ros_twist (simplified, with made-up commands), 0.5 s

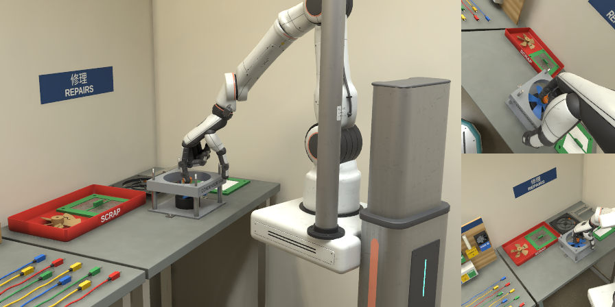R 486 100 116, -11 -11 -99, 75 65 -16, 67, tips 21 5 177, 21 127 178, 9 62 105, -14 57 94, -30 56 84. Base. Camera -953 1188 605, 75 -62 -23, -64 -77 0

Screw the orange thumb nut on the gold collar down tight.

twist: {linear: {x: 0.089, y: 0.006, z: -0.001}, angular: {x: 0.00, y: 0.00, z: 0.00}}
gripper: {position: 0.068}
thumb: {thumb_x: 0.000, thumb_y: 0.000, thumb_z: 0.000}
index: {index_x: 0.000, index_y: 0.000, index_z: 0.000}
middle: {middle_x: 0.000, middle_y: 0.000, middle_z: 0.000}
ring: {ring_x: 0.000, ring_y: 0.000, ring_z: 0.000}
little: {little_x: 0.000, little_y: 0.000, little_z: 0.000}
cmd_vel: {linear: {x: 0.000, y: 0.000}, angular: {z: 0.000}}
